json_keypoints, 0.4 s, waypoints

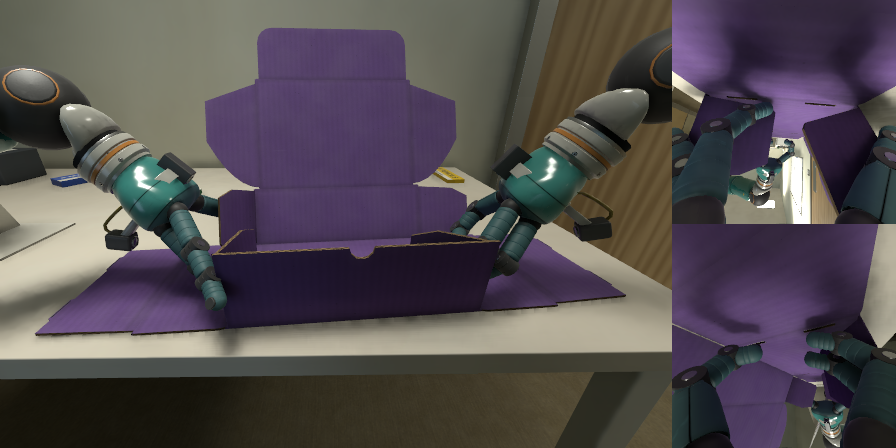R 493 -144 21, 18 54 -82, -95 31 -1, 42, tips 0 -30 129, 12 29 130, -12 28 130. L 480 102 26, 3 -72 -69, 100 8 -4, 126, tips 0 105 126, 12 -20 148, -12 -107 125. Base. Head 0 24. Camera 191 0 198, 91 0 -41, 0 -100 0
{"right": {"points": [471.5, -208.7, 119.4, 522.9, -153.4, 21.1, 463.9, -134.5, 20.4], "thumb": [0.0, -30.2, 129.0], "index": [11.5, 29.4, 130.4], "middle": [-11.5, 28.3, 130.4]}, "left": {"points": [476.7, 188.3, 108.9, 553.1, 107.7, 22.8, 407.6, 95.8, 28.8], "thumb": [0.0, 104.5, 125.7], "index": [11.5, -20.2, 147.5], "middle": [-11.5, -107.1, 124.6]}, "base": [0.0, 0.0, 0.000], "head": [0.000, 0.420]}

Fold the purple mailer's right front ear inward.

{"right": {"points": [474.4, -209.0, 117.1, 524.3, -152.2, 18.9, 465.0, -134.7, 18.3], "thumb": [0.0, -30.1, 129.1], "index": [11.5, 30.0, 131.1], "middle": [-11.5, 29.0, 130.7]}, "left": {"points": [476.0, 187.5, 95.3, 554.5, 109.3, 8.8, 409.1, 95.5, 12.8], "thumb": [0.0, 106.8, 123.4], "index": [11.5, -23.9, 144.9], "middle": [-11.5, -107.1, 123.6]}, "base": [-0.1, -0.1, 0.000]}
